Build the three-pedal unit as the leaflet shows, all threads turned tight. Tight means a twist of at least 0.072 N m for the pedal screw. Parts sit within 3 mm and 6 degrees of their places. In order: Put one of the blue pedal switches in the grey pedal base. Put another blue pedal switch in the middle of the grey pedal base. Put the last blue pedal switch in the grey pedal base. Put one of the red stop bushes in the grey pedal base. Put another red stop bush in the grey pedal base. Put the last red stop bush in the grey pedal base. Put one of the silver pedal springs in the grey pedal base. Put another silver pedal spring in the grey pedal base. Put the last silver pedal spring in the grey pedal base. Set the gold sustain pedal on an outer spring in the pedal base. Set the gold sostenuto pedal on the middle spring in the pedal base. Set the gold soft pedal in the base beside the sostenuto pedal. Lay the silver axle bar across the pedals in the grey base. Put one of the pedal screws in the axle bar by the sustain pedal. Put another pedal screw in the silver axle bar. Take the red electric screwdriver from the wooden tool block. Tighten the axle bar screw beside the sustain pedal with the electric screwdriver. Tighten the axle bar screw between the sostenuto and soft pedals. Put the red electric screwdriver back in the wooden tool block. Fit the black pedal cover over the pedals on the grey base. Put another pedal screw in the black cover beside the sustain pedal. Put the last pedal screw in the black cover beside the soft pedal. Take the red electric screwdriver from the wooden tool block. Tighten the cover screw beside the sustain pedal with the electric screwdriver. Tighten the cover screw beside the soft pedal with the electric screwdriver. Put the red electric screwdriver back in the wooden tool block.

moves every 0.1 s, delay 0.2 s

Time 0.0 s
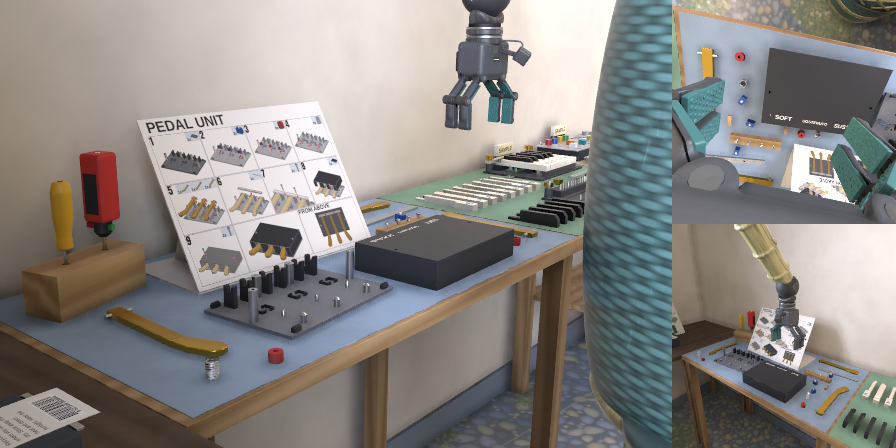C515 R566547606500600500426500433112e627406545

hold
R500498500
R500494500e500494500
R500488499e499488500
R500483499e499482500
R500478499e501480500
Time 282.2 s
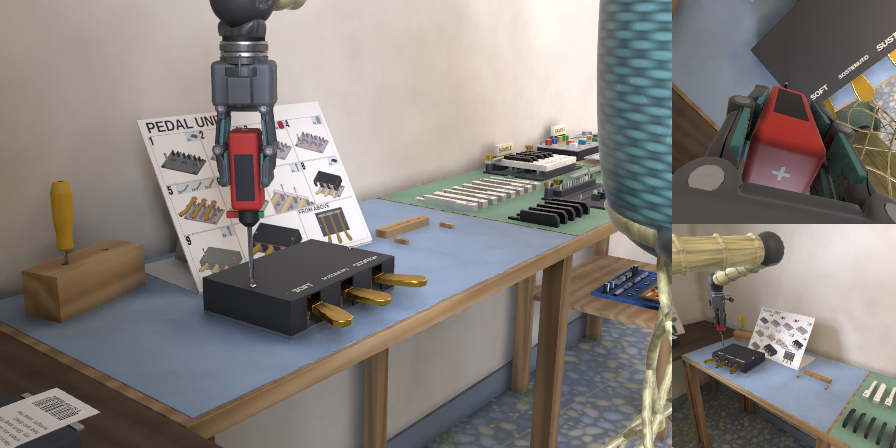C515 R470551517500600500600500494042e559458589

R498485500
R494487502
R482491510500503500500
R470494518500506500500
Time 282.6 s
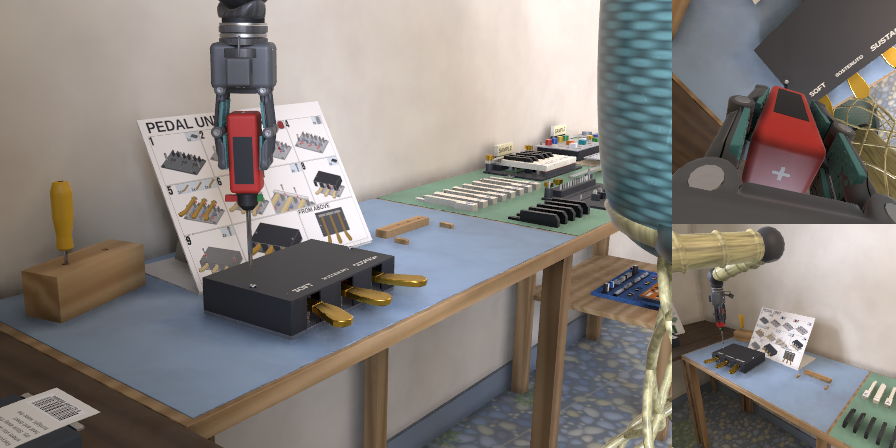C515 R469544517500600500600500494042e560454589

R461497523500508500500e486506491
R458498525501508500500e483509489
R457498526501508500500e480507486
R456497526500508501500
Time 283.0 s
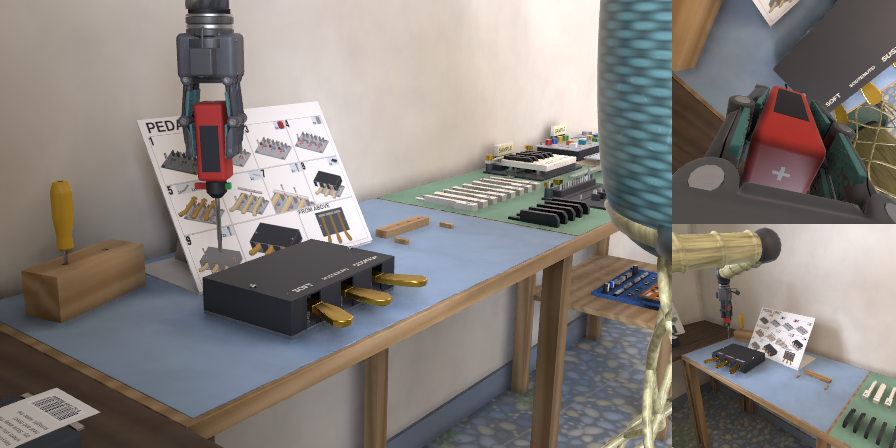C515 R456542525501600499599499485042e556455586

R456497526500509501500
R456497526501509501500
R456497526501508501500
R456498526501508501500
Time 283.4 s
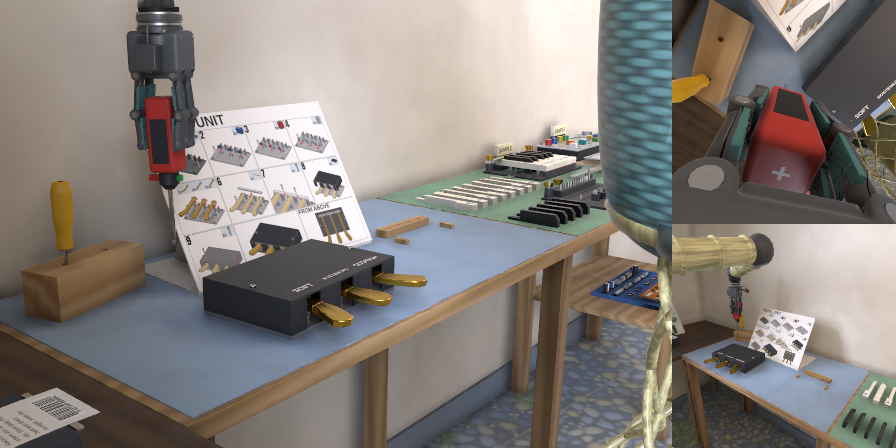C515 R437541537501600499596499472042e547458580

R457498525501509501500
R458498525501508501500
R463498522501507501500
R471501516501506501500
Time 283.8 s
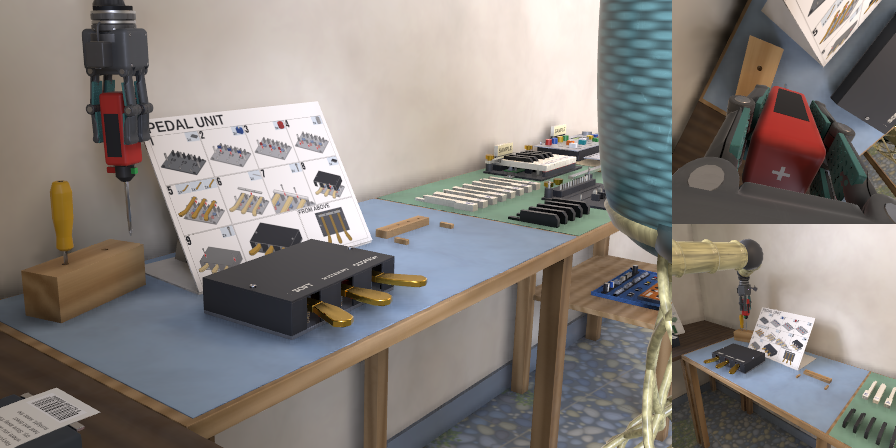C515 R418541548501600499592499461042e536462569

R484505509
R493507505501501501500
R499505502
hold
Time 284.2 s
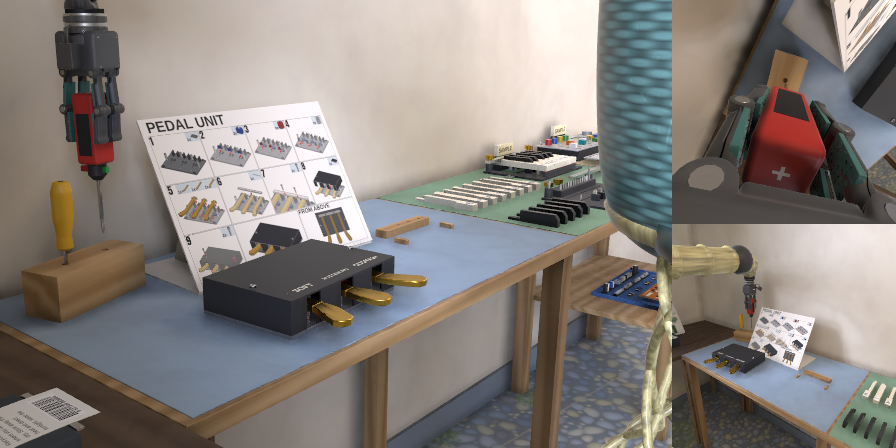C515 R407542554500600500589499455042e526466558

hold
hold
R500503499
R501508499
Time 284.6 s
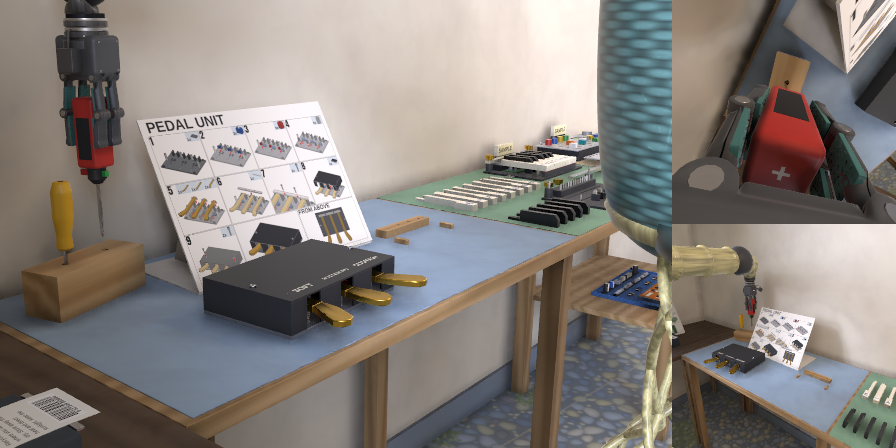C515 R407543555500600500589500454042e526467557

R501511499
R501511499
R501511499
R501512499
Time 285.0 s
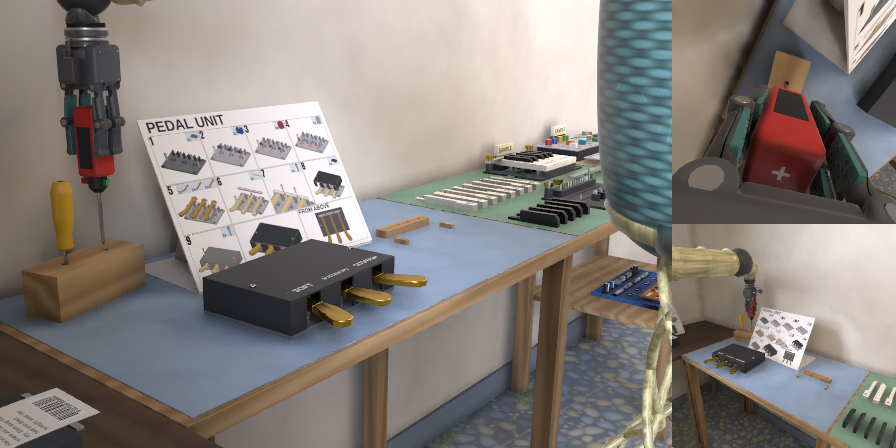C515 R407547555500600500589500454042e526469557

R500516500
R500520500
R500523500
R500521499
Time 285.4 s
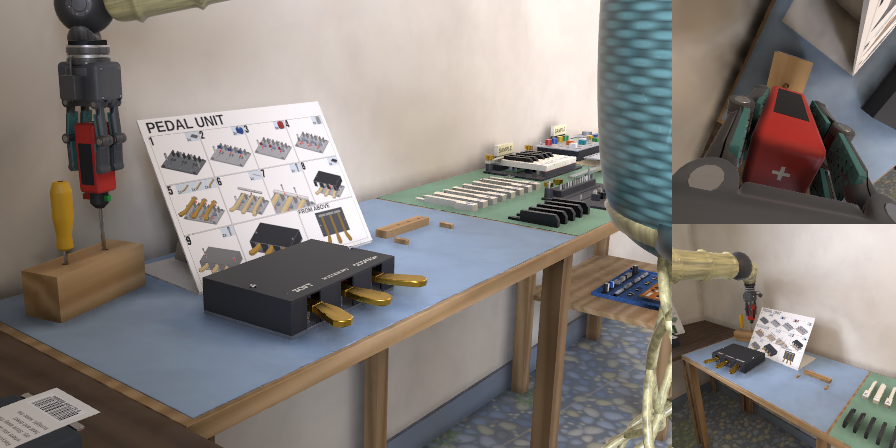C515 R408553554500600500589500455042e526473557

R500517499
R500512500
R500505500
hold
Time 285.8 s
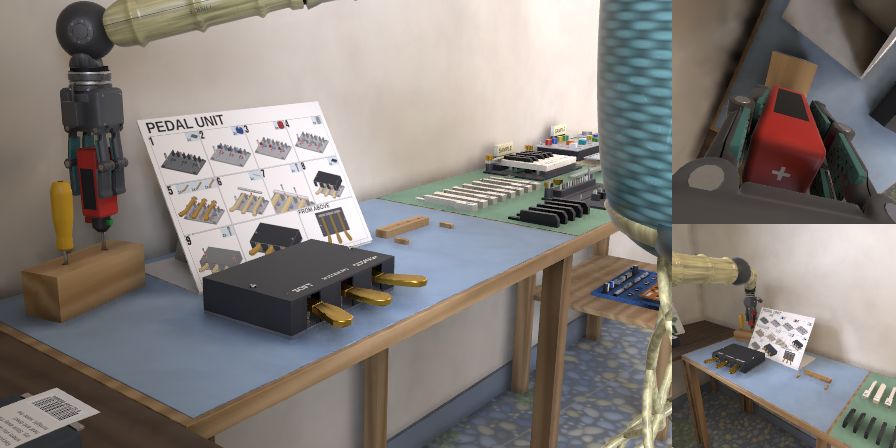C515 R408563554500600500589500455042e525478555

hold
R500500500500500500522
hold
R500499499
hold
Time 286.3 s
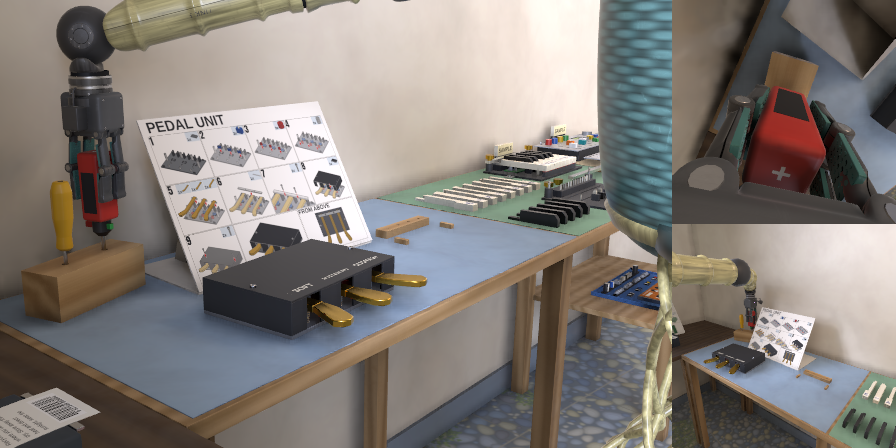C515 R408564555500600500589499454044e525479554

R500498500
R500495500
R500488500
R501480500
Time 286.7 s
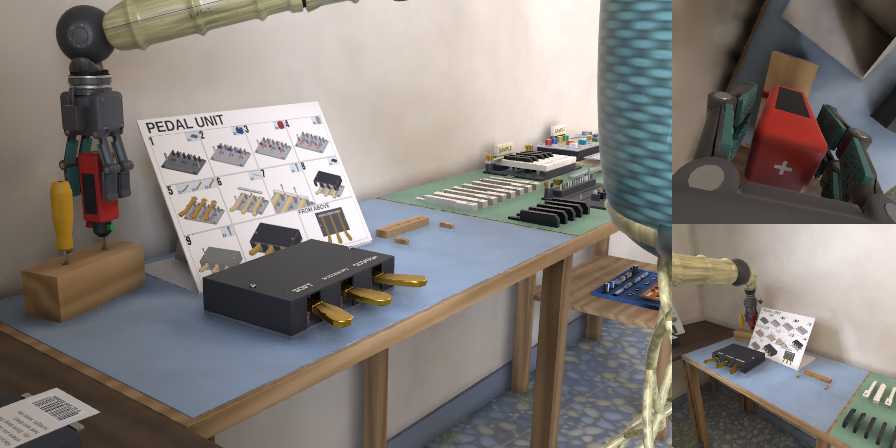C515 R408564554500600500589500455064e525479554

R501474500
R500472500
R500470499
R501466499
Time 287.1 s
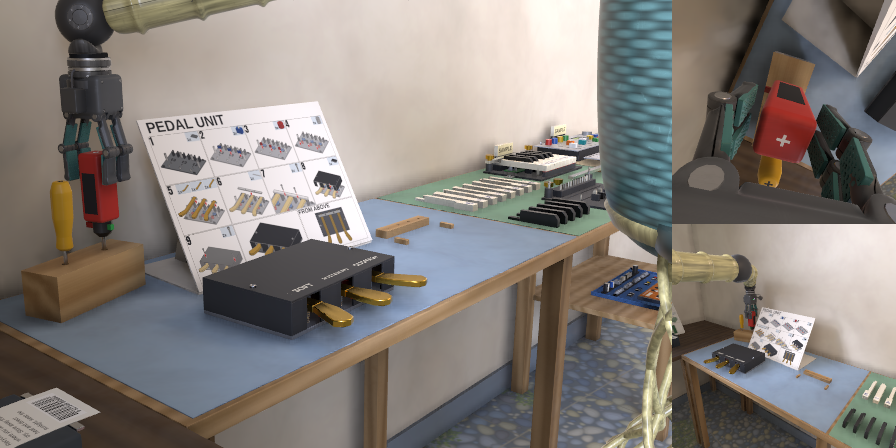C515 R408556555500600500589500454064e525474556

R508468495500500500504
R518473489
R527480483500500500507e523484527
R530485481e525487527
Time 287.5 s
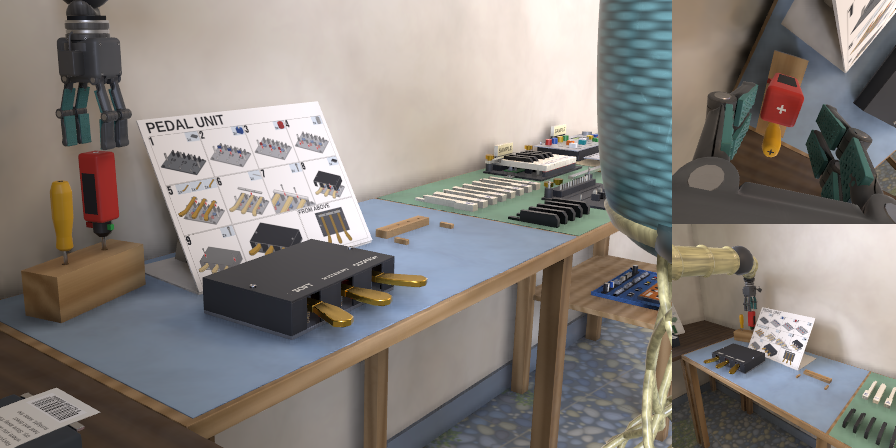C515 R409543554500600500589500454064e528466559

R530489481e523486523
R529490482499500499503
R524492485499500499504
R516495490
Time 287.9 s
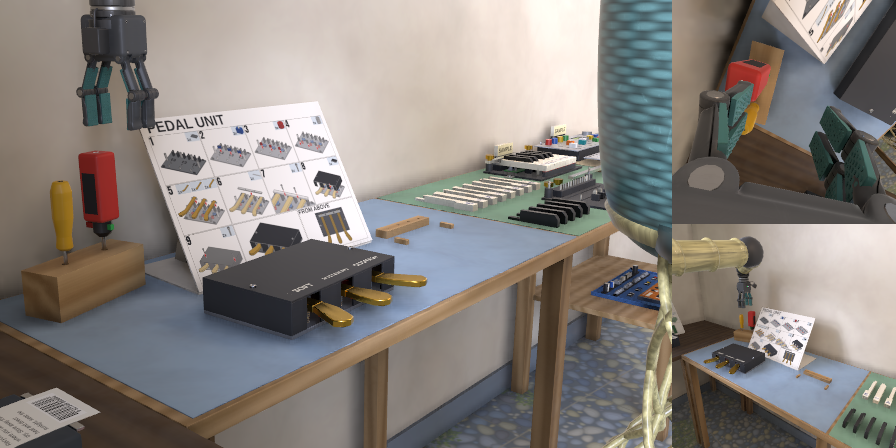C515 R421535546499600501589501454071e538459570

R509498494
hold
hold
hold
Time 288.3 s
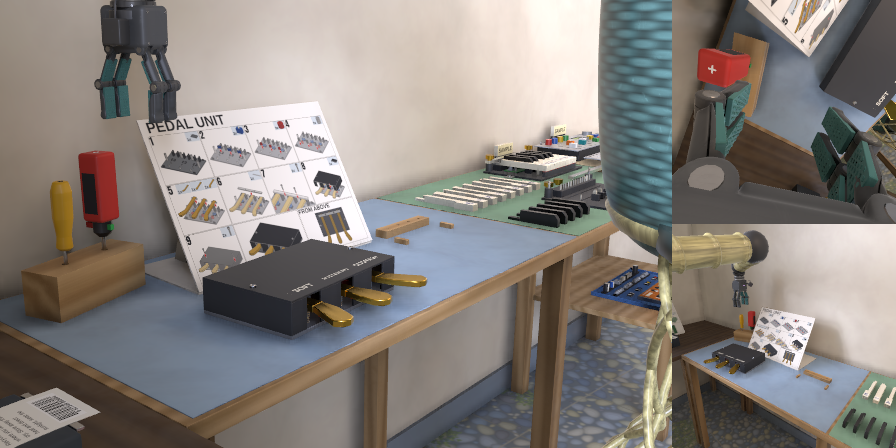C515 R428533541499600500589501454075e542455575

hold
hold
hold
hold
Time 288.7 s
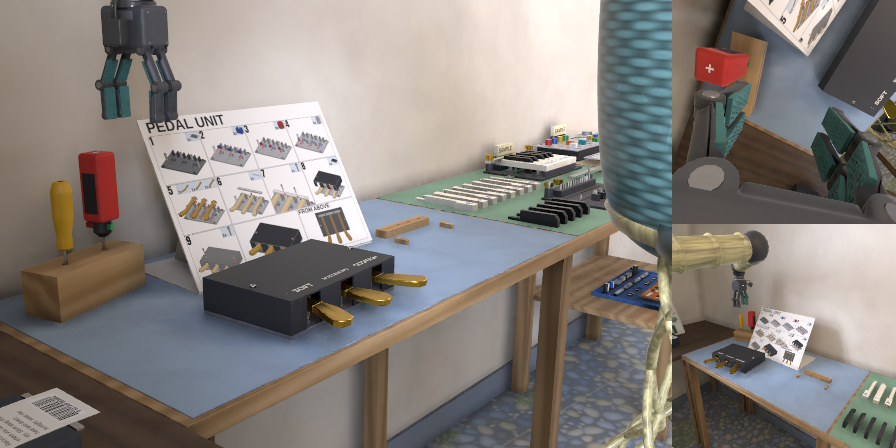C515 R429533541500600500589500454075e542455575

hold
hold
hold
hold
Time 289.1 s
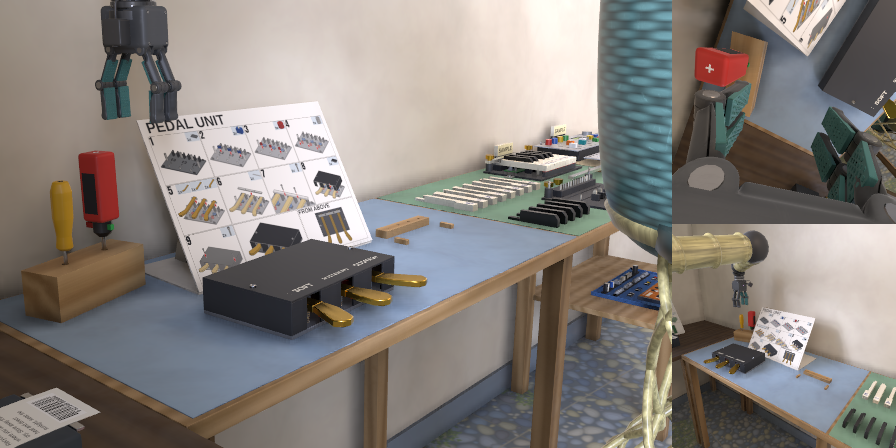C515 R429533541500600500589500454075e542455575

hold
hold
hold
hold
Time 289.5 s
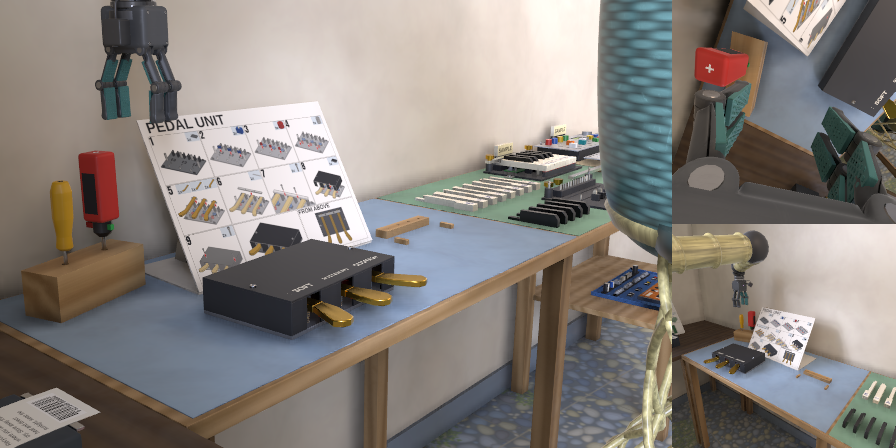C515 R429533541500600500589500454075e542455575

done
